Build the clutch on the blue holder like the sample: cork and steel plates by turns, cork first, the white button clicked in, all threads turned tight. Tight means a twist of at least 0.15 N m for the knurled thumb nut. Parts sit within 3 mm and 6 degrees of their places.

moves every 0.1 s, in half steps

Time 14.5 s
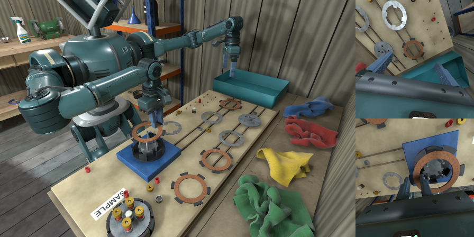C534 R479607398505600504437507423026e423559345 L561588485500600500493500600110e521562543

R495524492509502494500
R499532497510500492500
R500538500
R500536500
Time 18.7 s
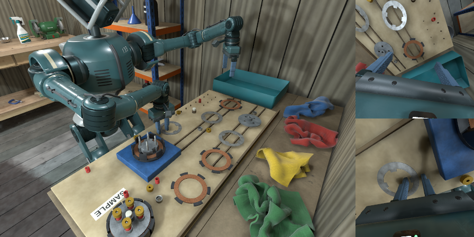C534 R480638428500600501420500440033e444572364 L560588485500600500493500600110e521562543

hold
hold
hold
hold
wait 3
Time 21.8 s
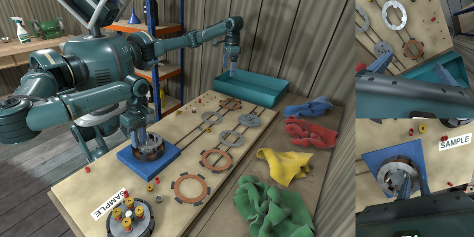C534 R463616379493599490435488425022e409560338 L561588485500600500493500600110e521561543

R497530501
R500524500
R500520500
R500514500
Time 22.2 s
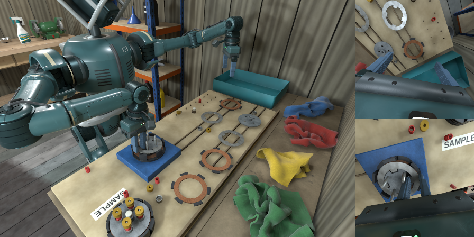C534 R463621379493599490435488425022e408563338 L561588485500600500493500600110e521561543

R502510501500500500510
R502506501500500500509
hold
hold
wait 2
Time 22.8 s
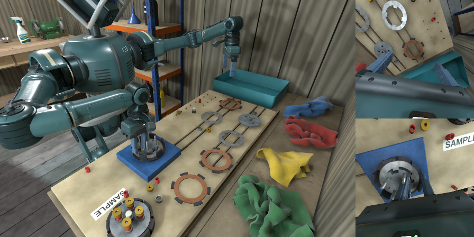C534 R463622379493599491435488425031e409564338 L561588485500600500493500600110e521561543

R498466499
R500428500
R504398498500504500500
R512396491502512501507
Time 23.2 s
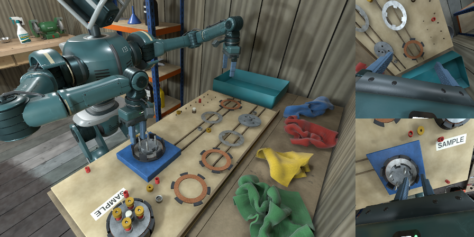C534 R464607379493599491434489426031e408558338 L561588485500600500493500600110e521561543

R538428469504532498500
R563474447505552496500e518486509
R580516434503568495500e525506508
R584538432502576492500e531518510
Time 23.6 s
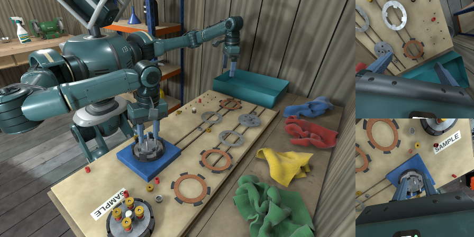C534 R477602369494600496410493456038e412554340 L561588485500600500493500600110e521561543

R584552432502580492500e535524512
R580558434501578491500
R569574441501570491500
R553588455500558493500
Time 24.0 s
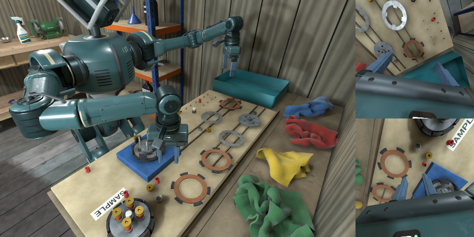C534 R492615356498600501400498507038e419560342 L561588485500600500493500600110e521562543

R531590472499536494500
R513576490
R504548498
R500518500498500499500
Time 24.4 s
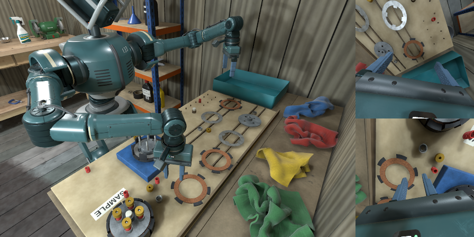C534 R495628354500600500402500517038e421567344 L561588485500600500493500600110e521562543

R500502500
hold
R500502500
R501516498500502500500
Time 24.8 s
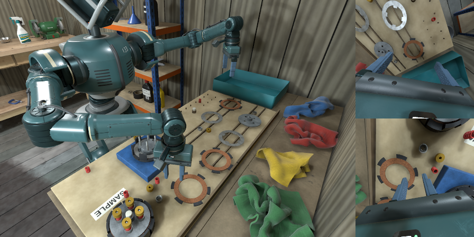C534 R495628354500600500402500518038e421567343 L561588485500600500493500600110e521562543

R504530498498502499500
R504538498497502498500
R503538499
R501534498498502499500
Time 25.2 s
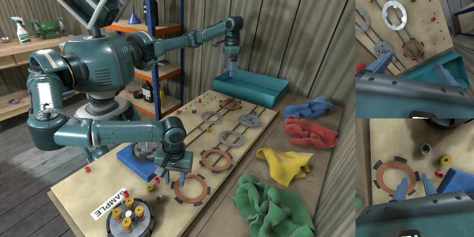C534 R496635353501600498402501519038e422571344 L561588485500600500493500600110e521562543

R501526498
R500518500
hold
hold
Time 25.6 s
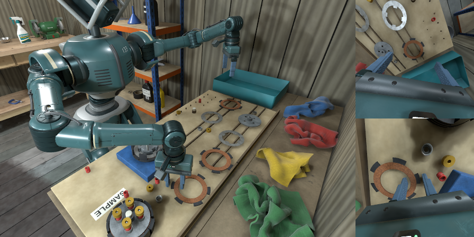C534 R496638353501600498402502520038e422572344 L560588485500600500493500600110e521562543

R502508501500500500462
hold
hold
hold
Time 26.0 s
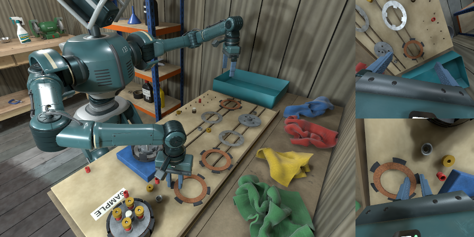C534 R496638353501600498402501519026e422572344 L560588485500600500493500600110e521562543

hold
hold
R500466500
R496426502500498500500
R483390513500482500500
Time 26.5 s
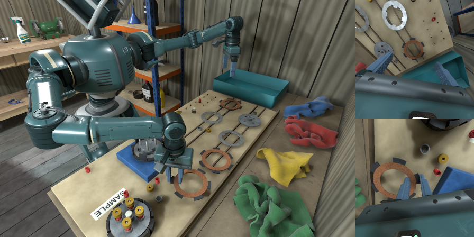C534 R496631353501600498402501519026e421569344 L561588485500600500493500600110e521562543

R462388528501462503500
R438400544501440503500
R418420557501424506500
R408430566501414506500
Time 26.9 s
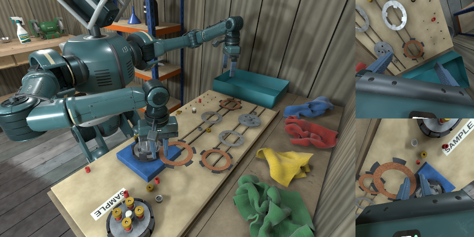C534 R484611362500600498402500481026e413559340 L561588485500600500493500600110e521562543

R407436567501412506500
R407452567500420507500e453472488
R410478562499432506500
R439522542500456504500
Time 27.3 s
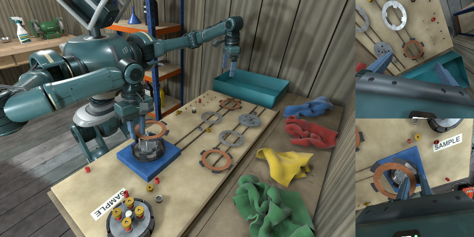C534 R463601376498600496430496428026e403554337 L561588485500600500493500600110e521562543

R471552520501478503500
R492548505
R499520502
hold
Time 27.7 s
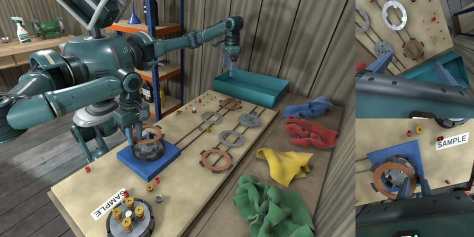C534 R461609378497600496434495425026e402558336 L561588485500600500493500600110e521562543

hold
R500514500495498504500
R502528501491498506500
R502536501
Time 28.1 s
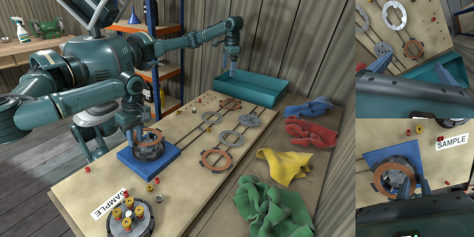C534 R462613378494600492435490425026e404559337 L561588485500600500493500600110e521562543

R500534500497500501500
R498532499
R500530500
R500524500
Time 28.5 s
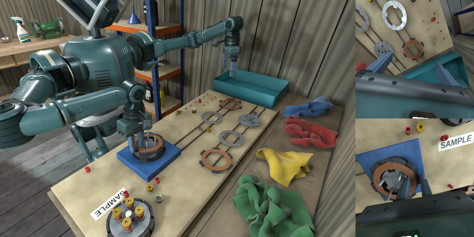C534 R462619378494599492435490425026e405562337 L561588485500600500493500600110e521562543

R499520502
R500514500
R500510500500500500510
R500504500500500500508
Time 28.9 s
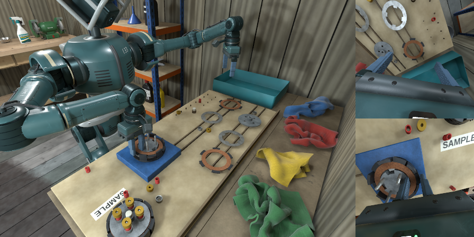C534 R461622378494599492435490425032e405564337 L561588485500600500493500600110e521562543

hold
hold
hold
hold
R502462501 L484532483500500500460
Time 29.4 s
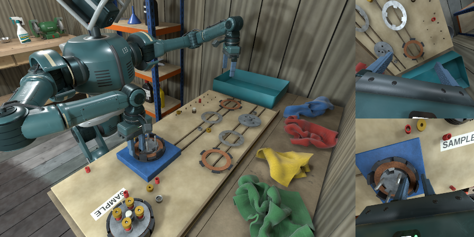C534 R461622378494600492435490425034e405564337 L560588485500600500492500600110e521562543

R501422498 L465566465500500500460
R499394490 L451590454500500500460
R491394476502500501500e481448500 L447598449500498500460
R479420443503500499500e449464492 L445604445499498502460
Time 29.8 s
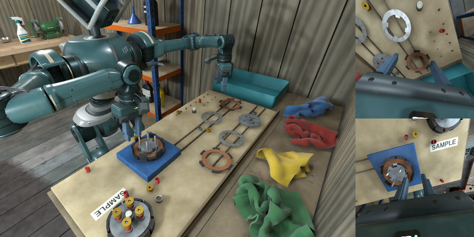C534 R461600374495600492435491424034e403555337 L551607475500600501492499600078e521565544

R468460410504500498500e420490486 L446602446499498502460
R461494387504500498500e403510485 L456590457500498500462
R460508382505500496500 L468574468
R459514383507500497500 L483544485
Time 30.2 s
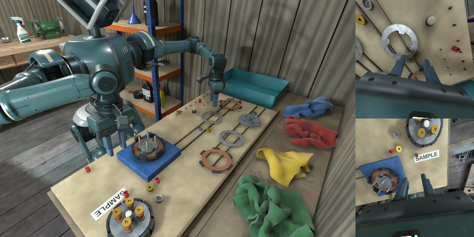C534 R453599352497600496435495424034e385555334 L542625467500600501491499600042e523569540

R458516385504500498500 L494516494
R458516385504500498500
R460514386504500498500
R466512402504500498500
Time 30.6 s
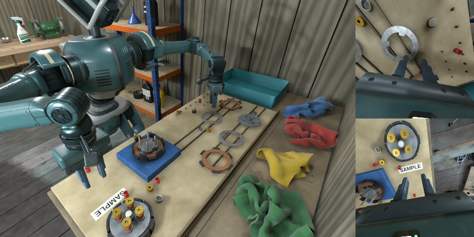C534 R444602328499600500435500424034e372559335 L542626467500600500491500600035e523569540

R473510425
R486506458
R495502485
hold
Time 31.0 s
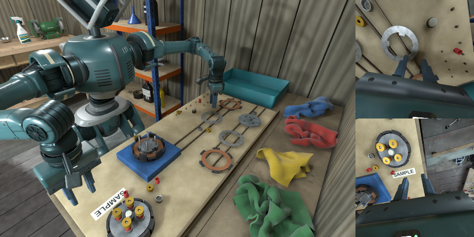C534 R442603320500600500435500424034e369560335 L542626467500600500491500600035e523569540

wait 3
R502500501
hold
R502500501
hold
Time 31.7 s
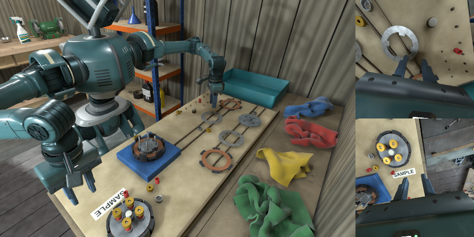C534 R442603320500600500435500424034e370560335 L542626467500600500491500600035e523569540

hold
L488526493501504503500
L477550488503506507500
L480554490
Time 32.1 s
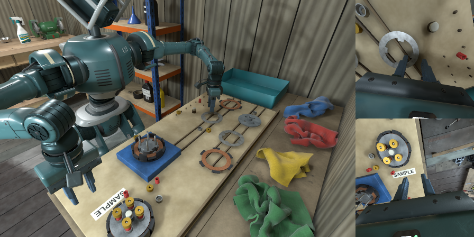C534 R442603321500600500435500424034e370560335 L539632465497600502493498600035e524571538

L492538498502502501500
L499520502
L500510500
hold
hold
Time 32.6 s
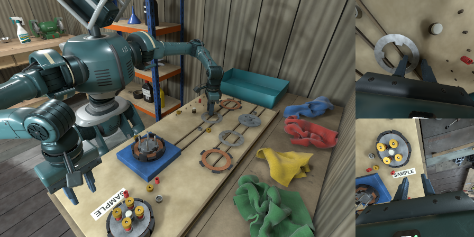C534 R442603321500600500435500424034e370560335 L539636465498600502494498600035e524572537

L500502500500500500465
hold
hold
hold
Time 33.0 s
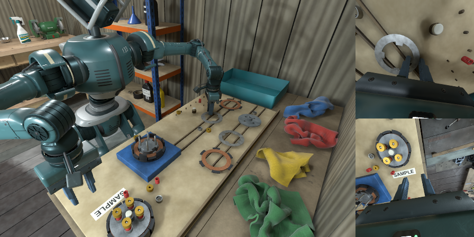C534 R442603320500600500435500424034e370560335 L539636465498600502494498600022e524572537

hold
hold
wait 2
L500460500
L496420495e503476499
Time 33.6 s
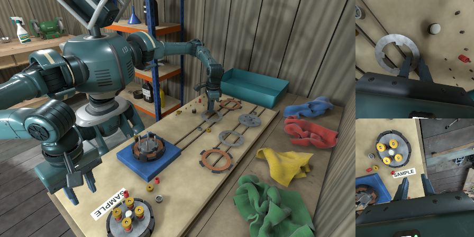C534 R442603321500600500435500424034e370560335 L539631465498600502494498600022e524572538

L478398475498506499500e510470487
L457406452500512500500e522478460
R500500500 L433430429502520501500
L419458410502524501500
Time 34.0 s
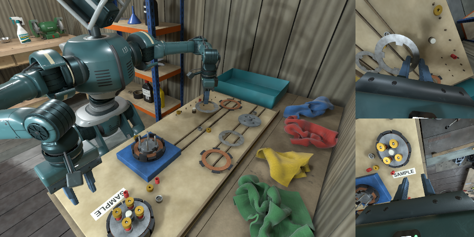C534 R442603321500600500435500424034e370560335 L529614454498600503504497600022e528567530

L411476403500530500500
L410478402500534500500
L410476405500534500500
L410478405501534498500
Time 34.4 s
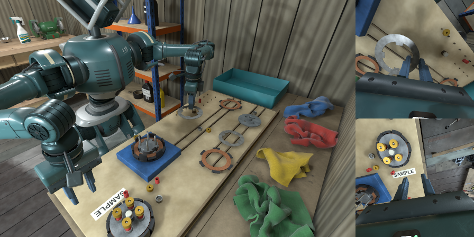C534 R442603321500600500435500424034e370560335 L510609434500600504527496596022e534567506

L411478403501536498500e498484362
L411478403500536500500e487476368
L411476403500534500500e474454374
L410478405500532500500e461456375
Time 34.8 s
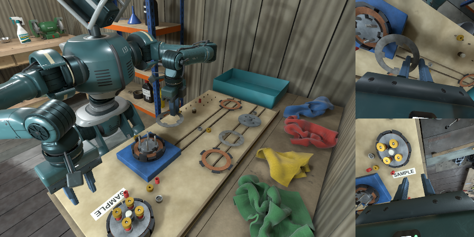C534 R442603321500600500435500424034e370560335 L495606417502600505548495588022e532562478

L411478403498530499500
L416484408498526499500
L432508428498518499500
L455526451500510500500
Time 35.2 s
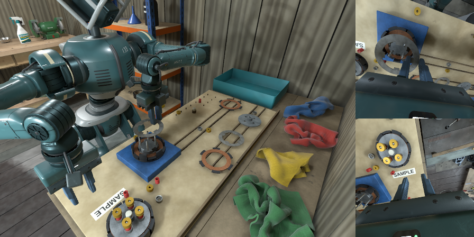C534 R442603321500600500435500424034e370560335 L476604398504600505563494577022e522558456

L478526475
hold
hold
hold
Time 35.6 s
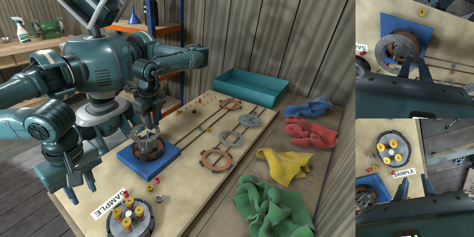C534 R442603321500600500435500424034e370560335 L475606396503600505564494577022e519560452

L507504504501504498500
L509512508505506496500
L507526507509504494500
L502536504511502493500
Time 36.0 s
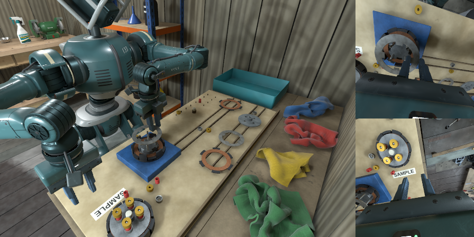C534 R442603321500600500435500424034e370560335 L476610397507599509566489574022e519560452

L500540500
L500538500
L500532500
L500528500
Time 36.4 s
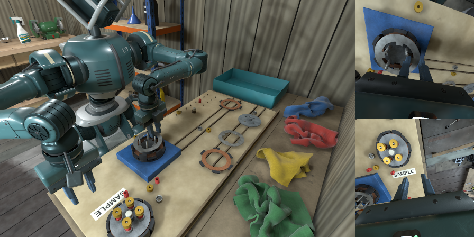C534 R442603321500600500435500424034e370560335 L476617397508599511566486574022e518564450

L500524500
L500520500
L500516500
L500512500497500501510
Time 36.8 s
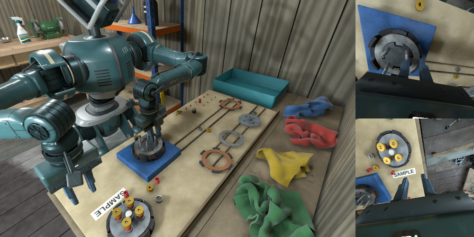C534 R442603321500600500435500424034e370560335 L476622397508599511566487574022e518566451

L500506500497500501509
hold
hold
hold
hold
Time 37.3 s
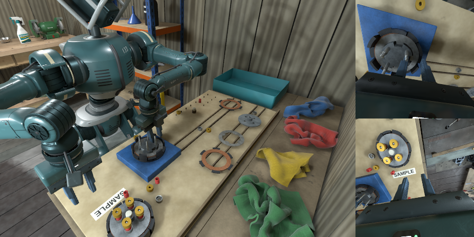C534 R442603321500600500435500424034e370560335 L476622397508599510566487574031e519567451

L500466500e501476498
L500428500e500458500
L503396499500504500500e499438502
L511394497499512502507e498420508
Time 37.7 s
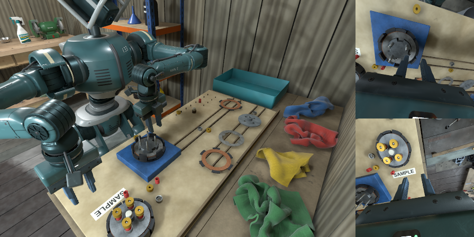C534 R442603321500600500435500424034e370560335 L476607397508599510568488573031e518560451

L545426492498534503500e510440525
L578472487496558502500
L593516487495574504500
L588540486497580505500
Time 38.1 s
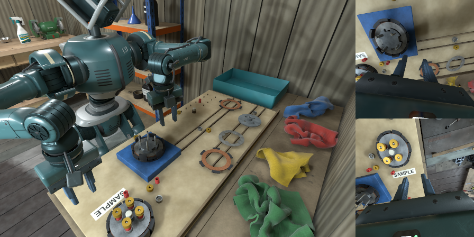C534 R442603321500600500435500424034e370560335 L491602394507600504592492539038e522554458

L583548487498584503500
L580548488498584503500
L579546490500584504500e517528529
L581548491500584504500e513524524
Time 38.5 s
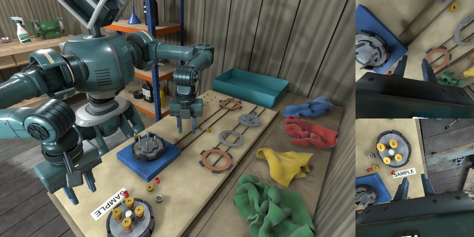C534 R442603321500600500435500424034e370560335 L508612392504600500598496481038e527561464

L584554488500582504500e508524514
L584560488502576504500
L568562492501556503500
L543556496500534500500
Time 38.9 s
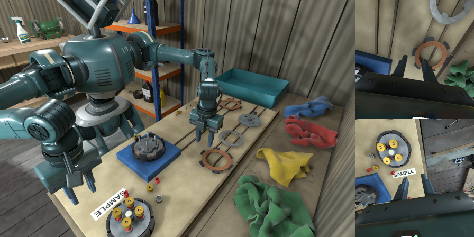C534 R442603321500600500435500424034e370560335 L523625390500600500580500440038e527567466

L520536498500516500500
L506512499
hold
hold
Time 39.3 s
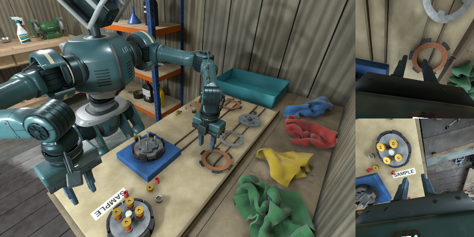C534 R442603321500600500435500424034e370560335 L524628390500600500577500436038e527569466

hold
L500500500
L497514501501500498500
L493536500503502499500
L491548499503504499500
